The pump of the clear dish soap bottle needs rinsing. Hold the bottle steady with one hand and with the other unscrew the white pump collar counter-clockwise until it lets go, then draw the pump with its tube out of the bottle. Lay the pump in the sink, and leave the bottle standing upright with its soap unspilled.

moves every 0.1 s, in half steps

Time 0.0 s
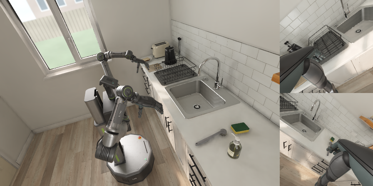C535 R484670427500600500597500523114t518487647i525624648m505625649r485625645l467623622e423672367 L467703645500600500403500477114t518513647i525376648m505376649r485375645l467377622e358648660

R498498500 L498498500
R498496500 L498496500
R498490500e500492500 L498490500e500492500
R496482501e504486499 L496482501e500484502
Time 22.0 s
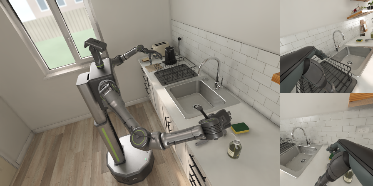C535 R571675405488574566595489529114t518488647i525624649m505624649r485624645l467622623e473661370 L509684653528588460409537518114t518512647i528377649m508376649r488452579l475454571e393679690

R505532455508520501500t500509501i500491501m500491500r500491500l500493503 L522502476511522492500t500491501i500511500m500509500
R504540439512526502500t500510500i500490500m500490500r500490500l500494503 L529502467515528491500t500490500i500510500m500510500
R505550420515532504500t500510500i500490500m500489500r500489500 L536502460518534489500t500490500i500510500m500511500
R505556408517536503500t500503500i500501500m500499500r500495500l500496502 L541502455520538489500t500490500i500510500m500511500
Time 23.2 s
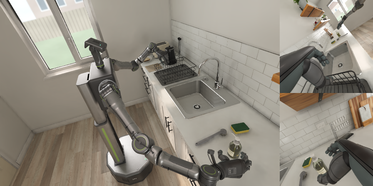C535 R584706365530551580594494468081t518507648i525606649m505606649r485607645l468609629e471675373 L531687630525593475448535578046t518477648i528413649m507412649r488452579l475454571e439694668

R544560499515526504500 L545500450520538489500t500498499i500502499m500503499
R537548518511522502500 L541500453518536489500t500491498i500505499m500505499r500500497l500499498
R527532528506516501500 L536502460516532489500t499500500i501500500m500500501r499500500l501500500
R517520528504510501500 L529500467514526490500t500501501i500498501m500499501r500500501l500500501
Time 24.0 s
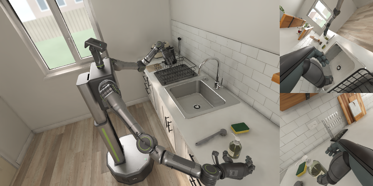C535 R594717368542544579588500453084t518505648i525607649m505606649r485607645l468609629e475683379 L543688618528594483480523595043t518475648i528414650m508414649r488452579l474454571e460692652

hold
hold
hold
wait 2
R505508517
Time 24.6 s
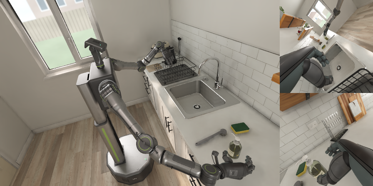C535 R594717368542544579588500453084t518505648i525607649m505606649r485607645l468609629e475683379 L543688618528594483480523595043t518475648i528414650m508414649r488452579l474454571e460692652

R515520532
R527534554
R535538567 L498498502
R534536569
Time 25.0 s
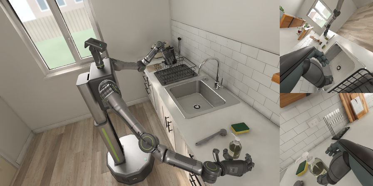C535 R598723375542544579588500453084t518505648i525607649m505606649r485607645l468609629e478687383 L543688618528594483480523595043t518475648i528414650m508414649r488452579l474454571e460692652

R528528562t500502500i500499500m500498500r500498500l500496501
R518520546t500505500i500496500m500495500r500495500l500492501
R511512533r500495500
R505504517t500505500i500495500m500495500r500495500l500495500
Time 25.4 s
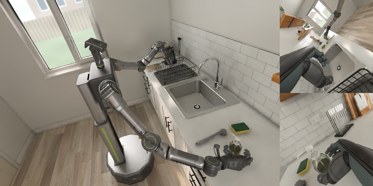C535 R602727384542544579588500453076t518509648i525604649m505602649r485603645l468602630e480690388 L543688618528594483480523595043t518475648i528414650m508414649r488452579l474454571e460692652

Rt500504500i500495500m500495500r500495500l500495500
R497498505t500504500m500495500r500495500l500495500
Rt500499500i500495500m500495500r500495500l500495500
Ri500495500m500495500r500495500l500495500
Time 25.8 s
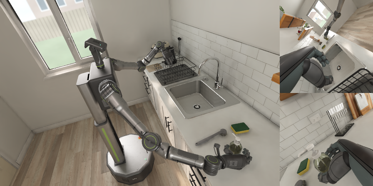C535 R603728385542544579588500453068t518512648i525599649m505597649r485598645l468597630e481691388 L543688618528594483480523595043t518475648i528414650m508414649r488452579l474454571e460692652

Ri500495500m500495500r500495500l500495500
Ri500495500m500495500r500495500l500495500
Ri500495500m500495500r500495500l500495500
Ri500495500m500495500r500495500l500495500
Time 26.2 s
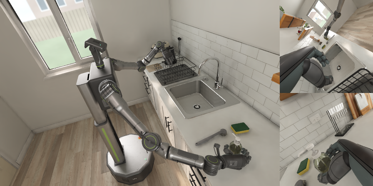C535 R603728385542544579588500453064t518510648i525593649m505591649r485592645l468590630e480691388 L543688618528594483480523595043t518475648i528414650m508414649r488452579l474454571e460692652

Ri500495500m500495500r500495500l500495500
Ri500495500m500501500r500495500l500495500
Ri500494500m500502500r500495500l500495500
R496494503t500503500i500499500m500499500r500495500l500499500
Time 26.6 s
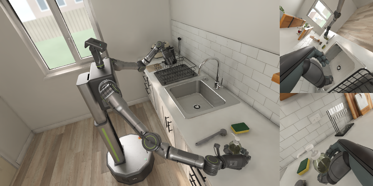C535 R603728385542544579588500453061t518509648i525587649m505588649r485586645l467584630e480691388 L543688618528594483480523595043t518475648i528414650m508414649r488452579l474454571e460692652

R497484505t500516499i500494499m500494499 L502500500502502498500
R495470509t501528497i500489497m500491498 L505502495502504498500
R493454519t503535494i500483495m500491497r500495499 L513506492504506497500
R489440534 L516506489503508495500
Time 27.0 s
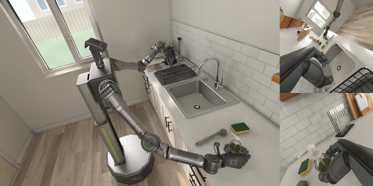C535 R603726385542545579588500453055t517513648i525586649m505587649r485583645l467583630e478691386 L544688617529594484482522596043t518475648i528414650m508414649r488452579l474454571e461692651

R483434558t504534494i499479495m500487497r500494498l500498500 L520508487505510493500
R481432580l500497500 L524508484505512493500
R476436603r500497499 L526508484507514493500
R477442617t503535494r500499500 L528508483507514493500
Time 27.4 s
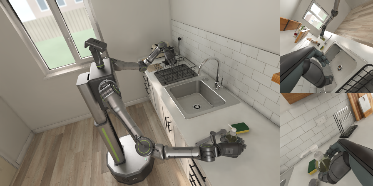C535 R601715397542545579588500452054t518514648i525585649m504585649r485578643l467581630e470692381 L549690615531594485490519598043t518475648i528414650m508414649r488452579l474454571e465691646

R476452628 L528506483507514493500
R477460631 L528506483507512493500
R477468633 L526504484507512493500
R477474633 L523504482507512493500
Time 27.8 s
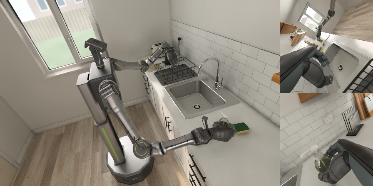C535 R597708419542545578588500452054t518514648i525586649m504585650r485579644l467581630e466696381 L554691611534593486498516599043t518475648i528414650m508414649r488452579l474454571e470688641

R479480633 L519504483507514493500
R479482633 L519502483507514493500
R482488635 L518502485509514494500
R482492635 L516500485509512494500
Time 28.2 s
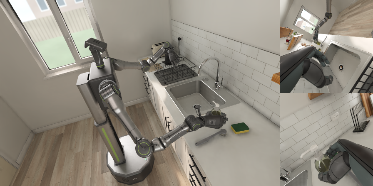C535 R595706439542545579588500452054t518514648i525586649m504585650r485579644l467581630e468705389 L558692609536592487506512599043t518475648i528414650m508414649r488452579l474454571e474686637

R482496635500496498500 L514500486509512494500
R484498634499492494500 L514500486507512495500
R484502634497488492500 L512500486507514495500
R486504634496488490500 L510500486507514495500
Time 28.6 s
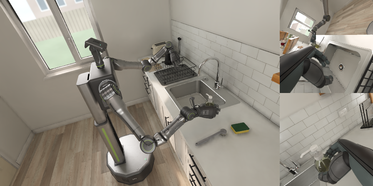C535 R592706465541545580589498455054t518514648i525586649m504585650r485579644l467581630e472716404 L562693606538592489515506599043t518475648i528414650m508414649r488452579l474454571e478684633

R486506634496486488500 L510498486507514495500
R486510634496486488500 L508500489507512495500
R486512634496484488500 L506498487507512495500
R488512634496484488500 L504498487509514494500
